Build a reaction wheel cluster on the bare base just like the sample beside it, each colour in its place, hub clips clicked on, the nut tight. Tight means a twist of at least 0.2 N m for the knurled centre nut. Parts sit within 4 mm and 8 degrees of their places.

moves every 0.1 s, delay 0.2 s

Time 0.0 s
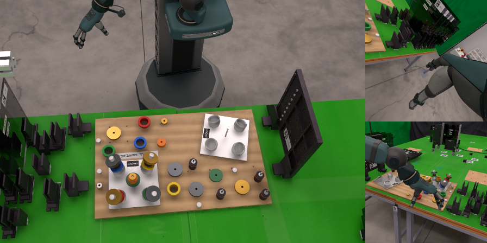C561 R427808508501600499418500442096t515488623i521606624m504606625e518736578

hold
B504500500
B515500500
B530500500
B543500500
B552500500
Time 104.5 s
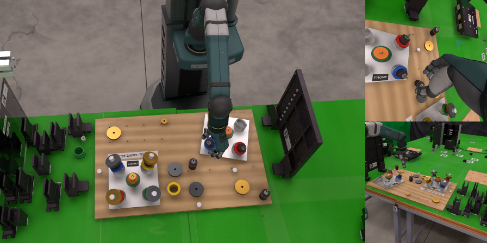C561 R540825405458588522557544431043t516518625i521576625m505576625e540748497

R442501500499492505500
R443500500499492505500
R442500500499492505500
R442501501499492506500
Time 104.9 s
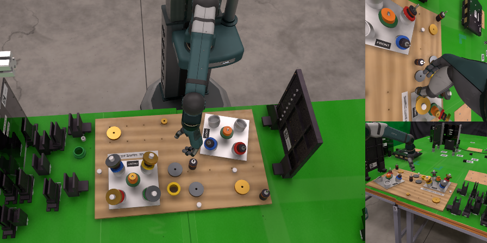C561 R515825405449585515562548438043t516518625i521576625m505576625e533747499

R442501500498493506500
R443501500498494506500
R443501501496497506500
R443501501493501506500
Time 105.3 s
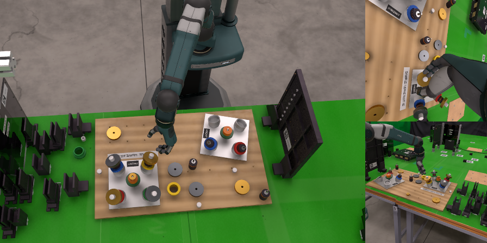C561 R490826406441581507564552444043t516518625i521576625m505576625e526748499

R450501501489506505500
R458501500486509504500
R464500501485511504500
R467500501485512503500
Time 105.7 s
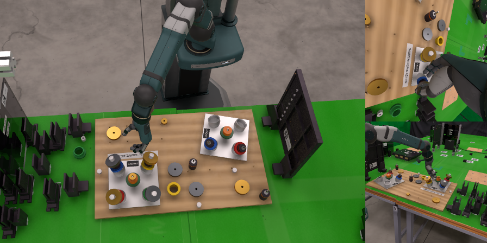C561 R468826406435576500558550435043t516518625i521576625m505576625e519748500

R469500501485513502500
R470500500484512502500
R471500500484512502500
R470501500484512501500
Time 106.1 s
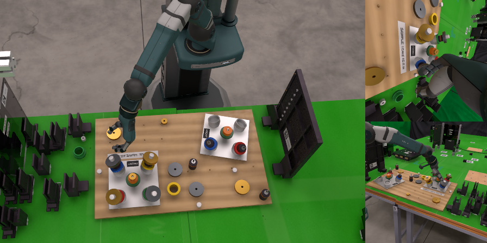C561 R455826407432573497544538419043t516518625i521576625m505576625e517747503

R469501500485511501500
R470501500485511502500
R471501501485510502500
R475504501488508501500
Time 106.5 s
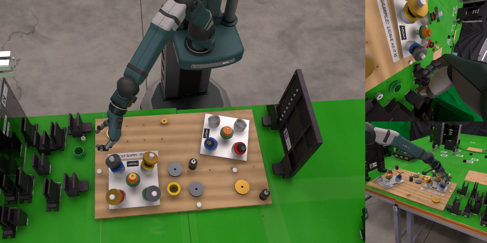C561 R440826407428569493525516405043t516518625i521576625m505576625e514747505

R482508500492506501500
R490511500495503501500
R496508500
R499503500
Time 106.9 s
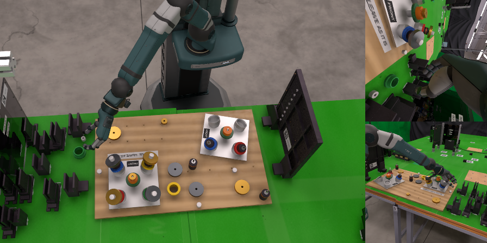C561 R431829407426566490515501401043t516518625i521576625m505576625e510749504

R500500500500500500500
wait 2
Rt499496500i499504501m500496498
Rt499487501i498514502m500482488
Rt499477500i496522500m501470468
Rt500475499i495522498m501474458
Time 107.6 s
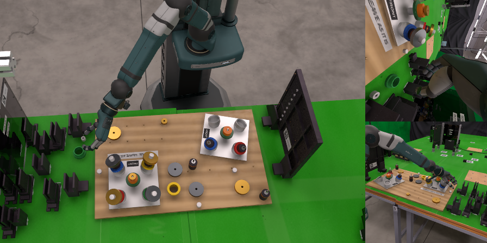C561 R430830407426566489514500401043t516518625i521576625m505575625e509750503

Rt500481498i496517497m502485466
Rm501496483
Rm501498493
Rm500500495
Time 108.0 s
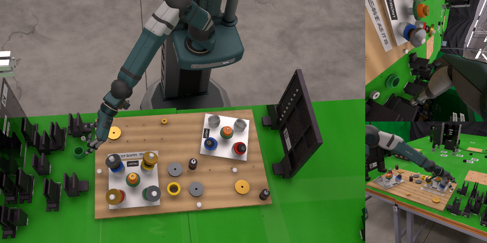C561 R430830407426566489514500401066t515492624i516602625m506544584e509750503

hold
Rm500501497
hold
hold
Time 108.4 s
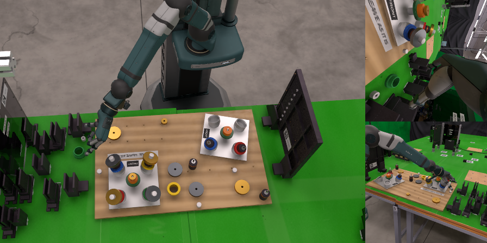C561 R430830407426566489514500401070t515488623i515604624m506543575e509750503

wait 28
Rt500502501i500498501
Rt500517501i500487501
hold
Ri500488500
Rt500511500i500490500
Rt500504500i500496500
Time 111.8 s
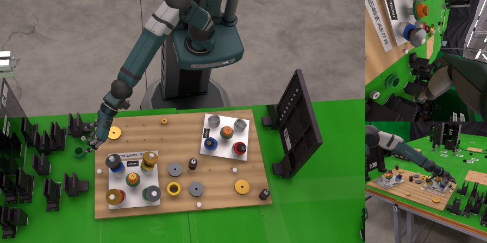C561 R430830407426566489514500401049t515503624i515591626m506544574e509750503

Rt501510500i501491500m500500498
Rt500503500i500499500m499500500
Rt500508500i500493500m500500499
Rt500499500i499500500m500500501
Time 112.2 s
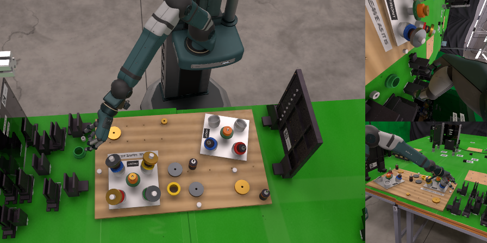C561 R430830407426566489514500401037t515511624i516583626m506544573e509750503

hold
R499505500
R496513500
R494519500500501500500
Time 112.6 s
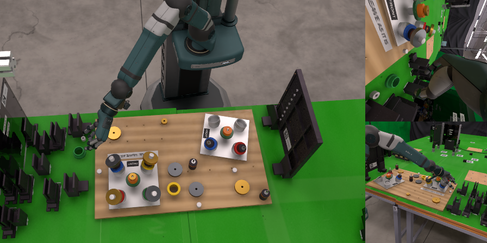C561 R430830407426566489514500401035t515512624i515581626m506544574e509750503

R493521500
R493521500500501500500
R493521500500501500500
R493522500500501500500
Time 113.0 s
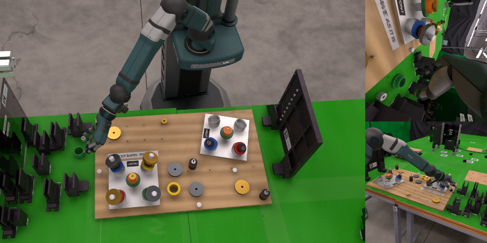C561 R428837407426566490513500401036t515512624i515582626m506544574e506753500

R493521500500501500500
R493519501500501500500
R495515501
R497509500
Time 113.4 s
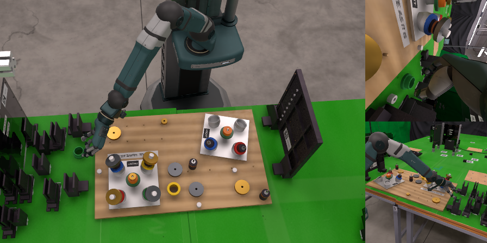C561 R425847408426566491512500401036t515512624i515582626m506544574e502757496

hold
hold
hold
hold
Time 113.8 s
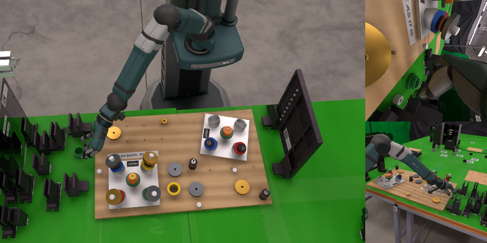C561 R423851408425566492511500401036t515512624i515582626m506544574e500759495

R496504499500501500500
R492509499
R491511499
R493511499
R495509500500501500500
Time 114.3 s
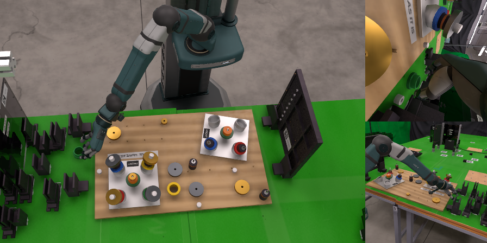C561 R422853408425566492510500401036t515512624i515582626m506544574e499761494

R496508500
R497505500
hold
R500500500499500500500
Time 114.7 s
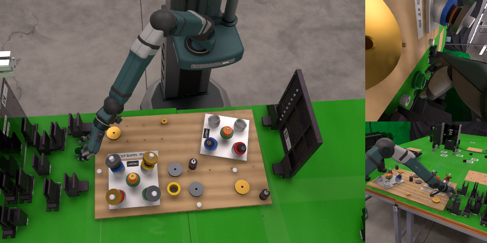C561 R419857407425566493509500400036t515512624i515582626m506544574e497763492

hold
hold
Rt500505500i500495500
hold
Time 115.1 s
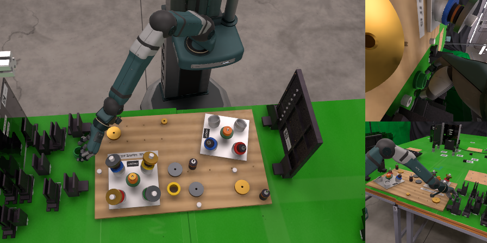C561 R419857407425566493509500400036t515512624i515582626m506544574e497764492

Ri500495500
Rt500504500i500494500
Rt500504500i500494500
Ri500494500
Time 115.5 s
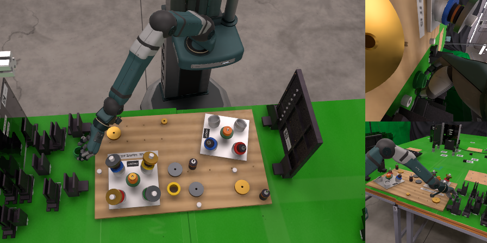C561 R419857407425566493509500400029t515516624i515577626m506544574e497764492

Rt500504500i500494500
Rt500504500i500494500
Rt500501500i501497500
Rt500504499i501494498m500500499
